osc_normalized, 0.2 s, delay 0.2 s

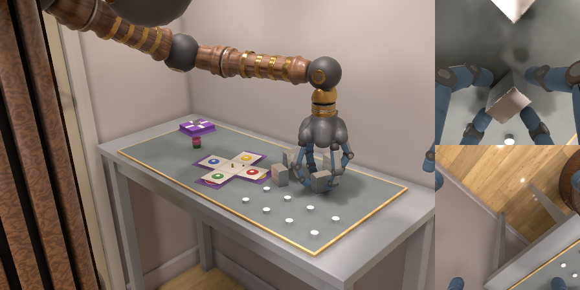R 482 -573 242, 0 0 -100, 0 100 0, 195, tips 0 -110 179, 109 0 179, 0 109 179, -109 0 179. L 619 -128 47, -1 0 -100, 92 -39 -1, 66, tips 0 43 179, 38 0 179, 0 -42 179, -39 -1 179. Camera -241 -773 598, 57 72 -39, 76 -64 -7

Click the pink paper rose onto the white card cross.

[0.000, 0.000, 0.000, 0.000, 0.000, 0.000, -1.00, 0.000, 0.000, 0.000, 0.000, 0.000, 0.000, 0.000, 0.000, 0.000, 0.000, 0.000, 0.000, -0.006, 0.061, 0.127, 0.000, 0.000, 0.000, 0.38, 0.000, 0.000, 0.000, 0.000, 0.000, 0.000, 0.000, 0.000, 0.000, 0.000, 0.000, 0.000]
